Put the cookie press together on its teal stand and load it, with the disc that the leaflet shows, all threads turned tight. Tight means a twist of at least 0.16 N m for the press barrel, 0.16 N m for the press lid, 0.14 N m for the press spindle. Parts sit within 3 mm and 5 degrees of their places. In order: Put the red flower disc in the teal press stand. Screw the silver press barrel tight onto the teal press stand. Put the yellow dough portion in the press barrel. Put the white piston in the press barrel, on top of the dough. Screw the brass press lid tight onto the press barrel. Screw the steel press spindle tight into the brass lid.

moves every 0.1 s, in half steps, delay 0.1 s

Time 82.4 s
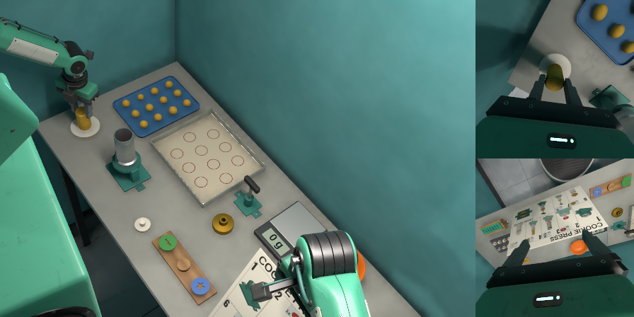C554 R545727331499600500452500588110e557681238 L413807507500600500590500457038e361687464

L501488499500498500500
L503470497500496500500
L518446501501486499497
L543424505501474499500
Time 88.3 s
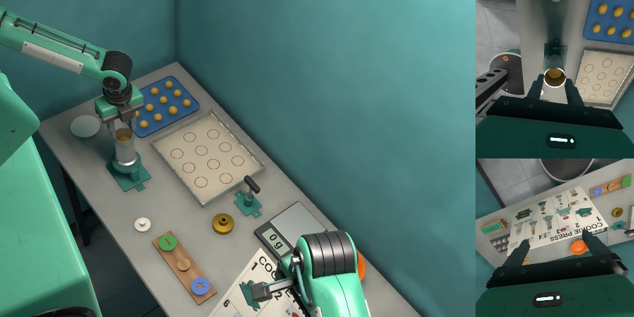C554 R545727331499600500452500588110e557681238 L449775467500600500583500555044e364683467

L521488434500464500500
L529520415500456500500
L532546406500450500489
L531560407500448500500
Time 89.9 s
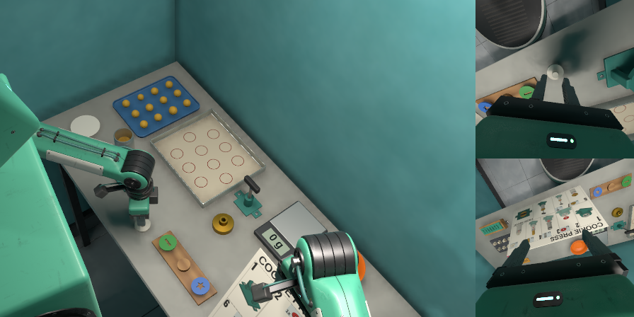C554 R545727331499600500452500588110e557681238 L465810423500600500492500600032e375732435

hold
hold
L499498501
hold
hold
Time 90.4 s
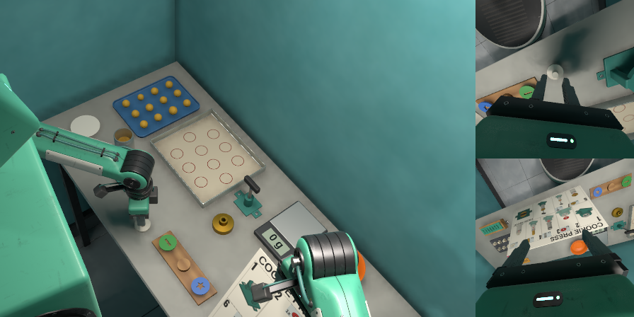C554 R545727331499600500452500588110e557681238 L465810423500600501492499600032e375732435

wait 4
L499512501
L499526501
L499532499
L499530499
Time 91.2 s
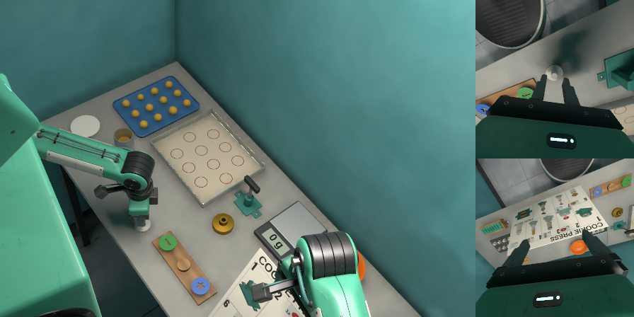C554 R545727331499600500452500588110e557681238 L465812424500600500492500600032e375733434

L497526500
L499520501
L499510499
L499502499
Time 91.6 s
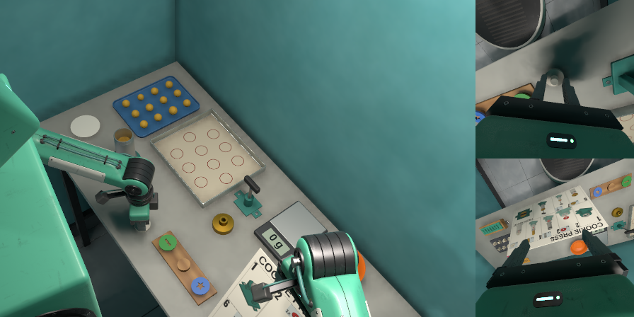C554 R545727331499600500452500588110e557681238 L465818424500600500492500600032e376734432

hold
hold
L499498499499500499468
hold
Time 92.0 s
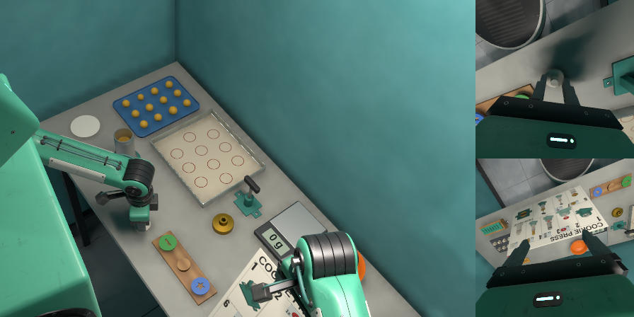C554 R545727331499600500452500588110e557681238 L465819424500600500492500600032e376734432

L500498500500500500500
hold
L499496499500498500500
L499480499500494500500
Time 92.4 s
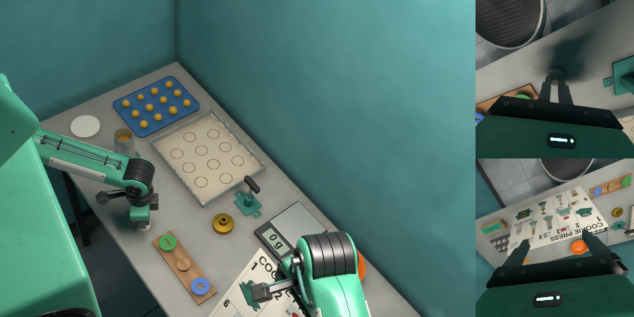C554 R545727331499600500452500588110e557681238 L465819424500600500492500600015e376734432

L499458501500488500500
L495428509500472500500
L492404517500456500500
L486394529500446500500
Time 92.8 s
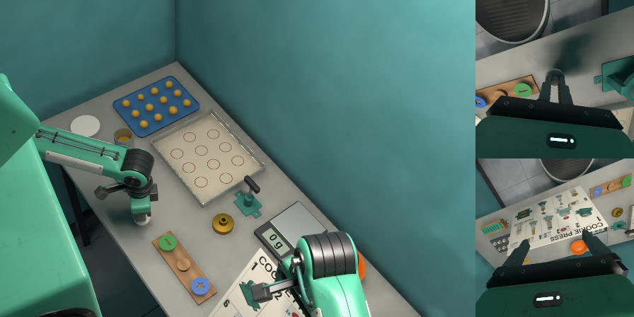C554 R546727331499600500452500588110e557681238 L464807425500600500477500597015e374733433

L484396540499444501500
L479402554499444501500
L477410564500444500500
L473416574501442501500
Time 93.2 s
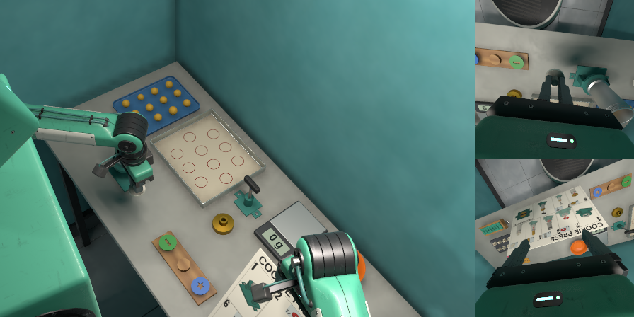C554 R545727331499600500452500588110e557681238 L462789433500600499445501583015e368728435

L471426580500444503500
L469434587500444500500
L465446591500444500500
L465464588501448501500
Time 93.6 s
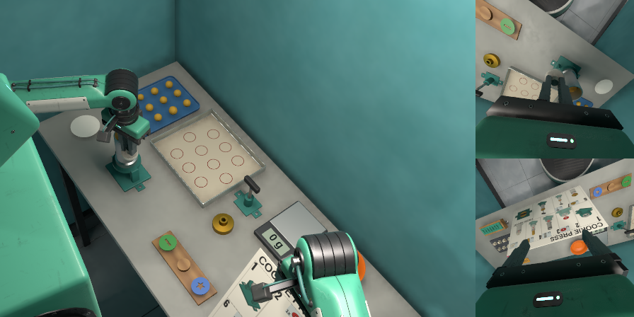C554 R545727331499600500452500588110e557681238 L455771452501600500413501550015e363724437

L471480580501456501500
L480500553501468501500
L488512527500480500500
L495512509
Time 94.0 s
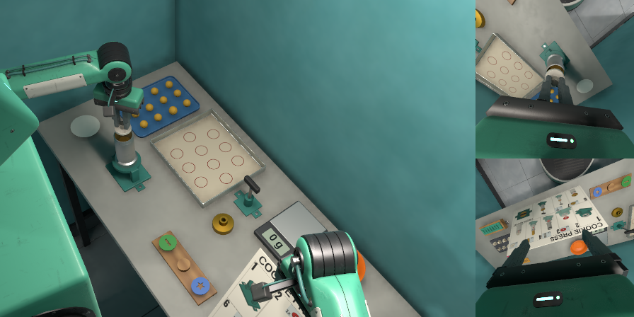C554 R545727331499600500452500588110e557681238 L450769466500600499403500522015e361723438

hold
L499498499501500501500
L499498499
hold
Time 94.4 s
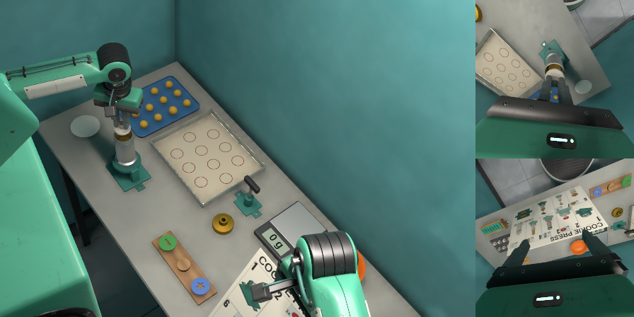C554 R545727331499600500452500588110e557681238 L449770467500600500402500520015e361723437

hold
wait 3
L500508494
L500518494501500499500
L500524497
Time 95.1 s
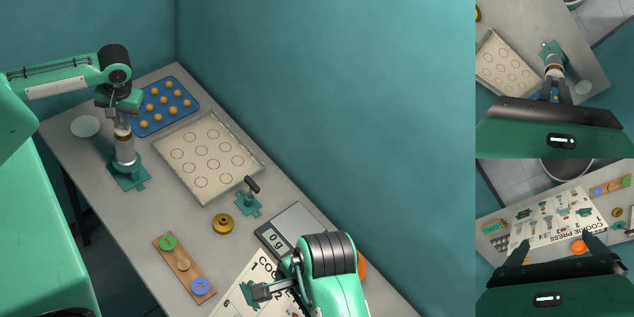C554 R545727331499600500452500588110e557681238 L450771467500600500402500520015e362723437

L499522499
L499522499
L498524496
L499526499
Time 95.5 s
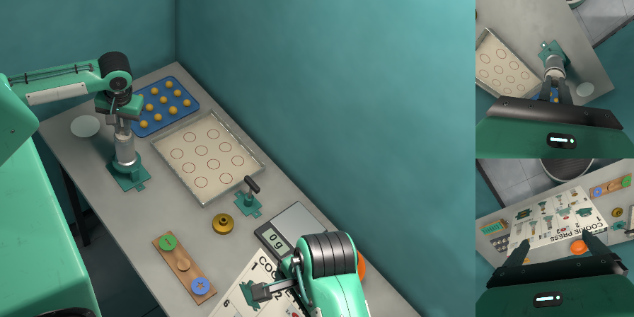C554 R545727331499600500452500588110e557681238 L450776467500600500402500520015e361725435

L499530501
L499522501
L500516500
L500510500
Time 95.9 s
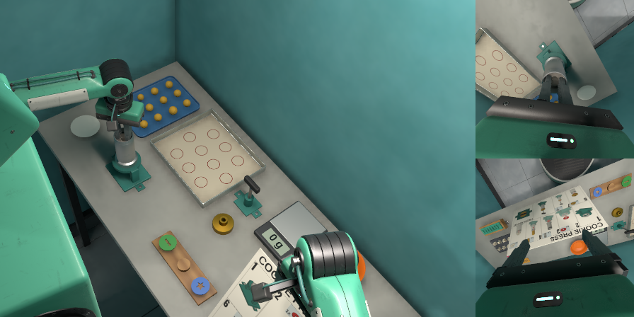C554 R545727331499600500452500588110e557681238 L450782466500600500402500520015e362726434

hold
hold
hold
L499498499
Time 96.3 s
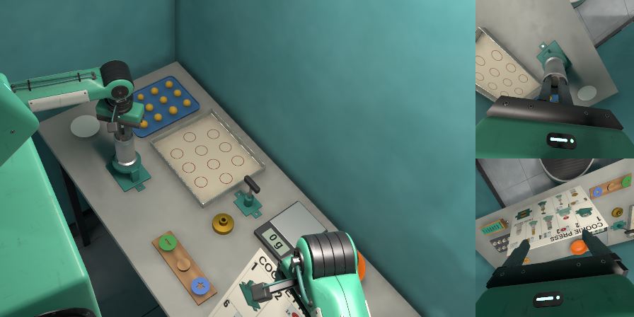C554 R545727331499600500452500588110e557681238 L450783467500600500402500520015e362726433

hold
hold
hold
L499498499500500500510
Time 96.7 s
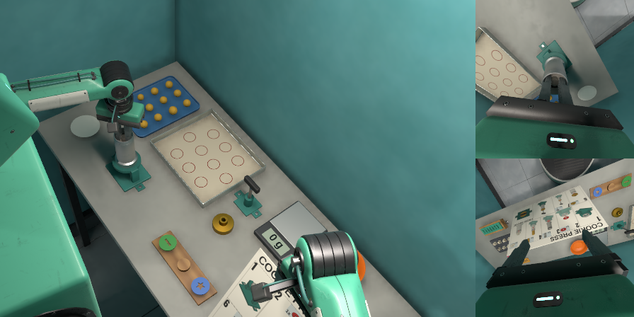C554 R545727331499600500452500588110e557681238 L450783467500600500402500520015e362726433

L499498499500500500504
hold
hold
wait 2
L499478499
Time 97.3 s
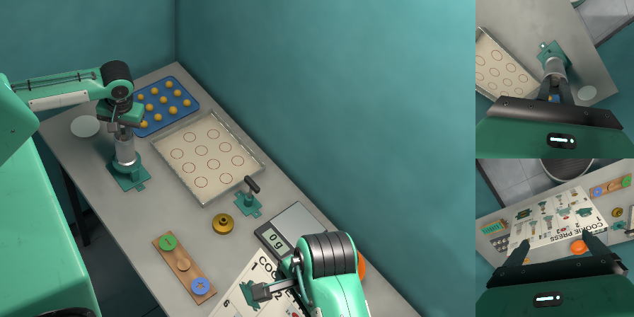C554 R545727331499600500452500588110e557681238 L450783467500600500402500520019e362726433

L500458497
L510446493500504500500
L525446483500508500519
L556466465500512500500
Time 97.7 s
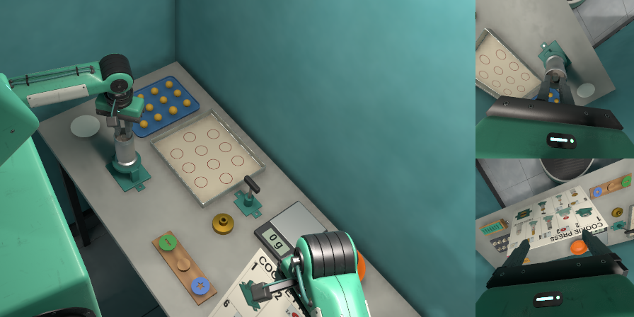C554 R545727331499600500452500588110e557681238 L451776466500600500402500521019e362725435

L581492450500516500531
L595514444500518500500
L596526443500518500518
L595536441499518499500
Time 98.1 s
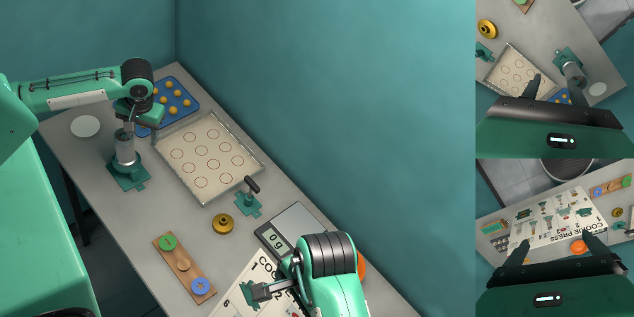C554 R545727331499600500452500588110e557681238 L466773457500600500405500532057e375730438

L591540443499518499500
L589542444500518500500
L588546446501518499500
L587550447500518497500
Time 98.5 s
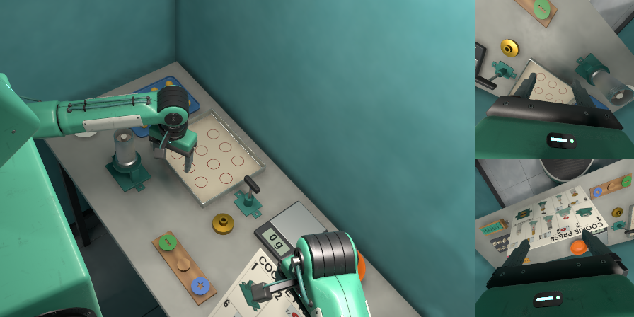C554 R545727331499600500452500588110e557681238 L486781446499600500410500544075e394737435

L587554447499518499500
L585554449500516500500
L581558450501516499500
L573560456500516497500
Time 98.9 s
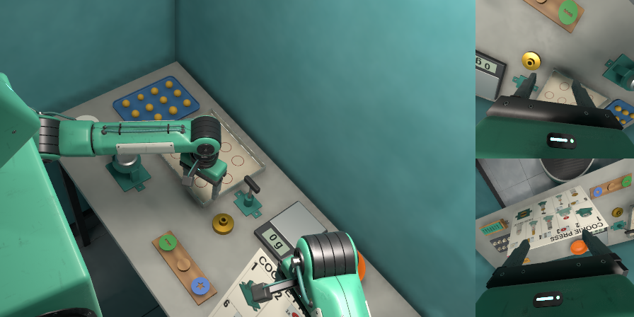C554 R546727331499600500452500588110e557681238 L505793435499600500417500555075e412741429

L561558462500516497500
L541546475500512497500
L521532487
L507514496500502500500
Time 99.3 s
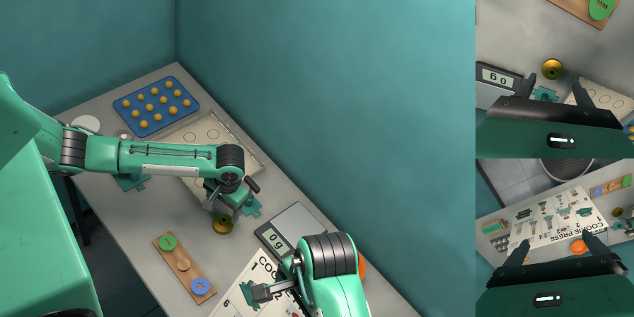C554 R546727330499600500452500588110e557681238 L518805427500600500423500564075e425743423

L499502499500502500500
hold
hold
hold
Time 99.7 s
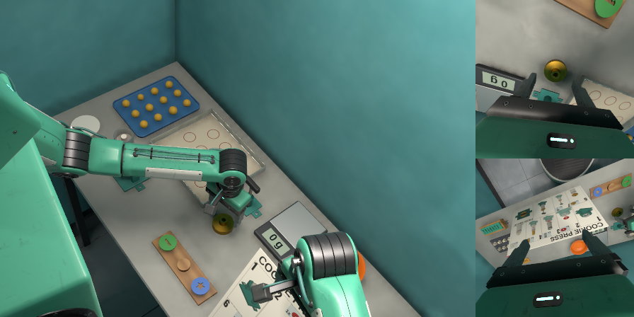C554 R546727330499600500452500588110e557681238 L520807426500600500424500565075e426743422

hold
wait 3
L496514502
L497528503
L496534502
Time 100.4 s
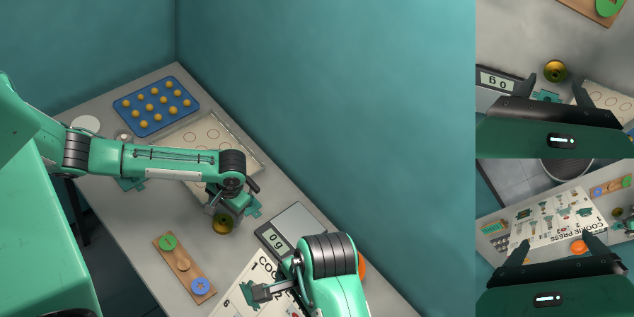C554 R546727330499600500452500588110e557681238 L519809426500600500424500565075e426743422

L499534501
L497534500
L499530499
L497526500
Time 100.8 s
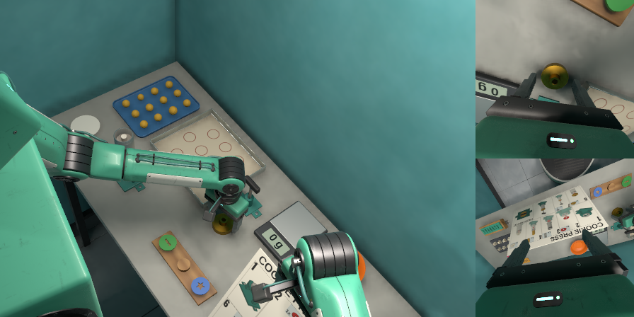C554 R546727330499600500452500588110e557681238 L519817427500600500424500565075e427743420

L497522500
L497512500
hold
hold
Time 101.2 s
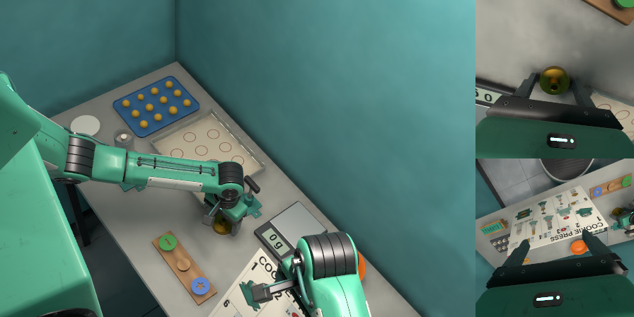C554 R546727330499600500452500588110e557681238 L519821427500600500424500565075e428744419

hold
L500498500500500500460
L500498500500500500460
L499498499500500500460
L497498500500500500490
